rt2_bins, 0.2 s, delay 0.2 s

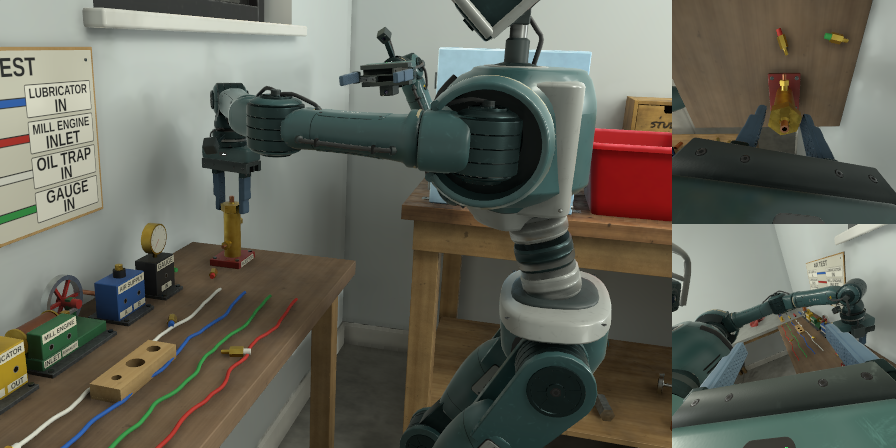R 323 -201 366, 17 98 -7, 98 -17 -10, 110. L 550 -22 118, 0 -1 -100, 98 -22 0, 48. Base. Camera -19 1129 438, 28 -92 -27, -95 -30 2

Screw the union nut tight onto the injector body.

0 128 128 128 128 128 128 0 128 128 128 128 128 128 181 128 128 128
